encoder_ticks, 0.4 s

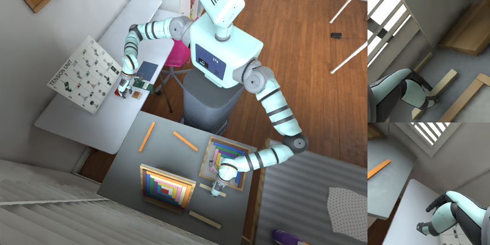R joints 33 67 -24 126 74 -95 81, 469 -279 133, -1 0 -100, 100 0 -1, 18, tips 12 18 105, 12 61 106, 6 36 62. L joints 32 76 -45 103 53 -64 89, 497 418 16, 0 0 -100, -93 -37 0, 7, tips 13 -26 105, 13 -55 105, 5 -37 62. Torso joints 242. Base. Camera 623 330 940, -29 -29 -91, -70 72 0
2419,2810,1773,3476,2894,962,2971,18,12,18,105,12,61,106,6,36,62,2409,2916,1534,3225,2655,1319,3066,7,13,-26,105,13,-55,105,5,-37,62,242,0,0,2048

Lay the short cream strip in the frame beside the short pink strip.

2418,2811,1774,3478,2894,963,2971,18,12,17,105,12,61,106,6,36,62,2390,2990,1560,3319,2695,1279,3120,0,14,-37,101,14,-45,102,5,-37,59,242,0,0,2048
